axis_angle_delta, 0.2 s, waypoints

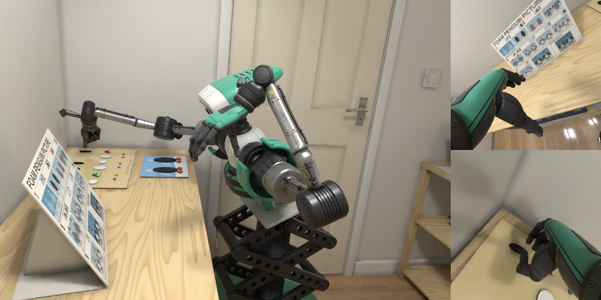R 671 -547 31, 8 -1 -100, -14 -99 0, 11, tips 18 29 106, 18 65 108, 6 43 74, -10 40 66, -21 39 60. L 338 331 273, 1 0 -100, -100 1 -1, 96, tips 15 12 123, 21 -106 124, 4 -106 125, -13 -107 122, -28 -104 102. Base. Camera 618 1187 561, -32 -90 -29, -95 31 7

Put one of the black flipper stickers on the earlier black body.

right position: 0.1 -0.3 -1.1; rotation: 0.04 0.10 -0.99 0.5; thumb: 0.0 0.0 0.0; index: -0.1 0.0 0.0; middle: 0.0 0.0 0.0; ring: 0.0 0.0 0.0; little: 0.0 0.0 0.0
left position: 0.0 0.0 0.0
base: 0.0 0.0 0.0
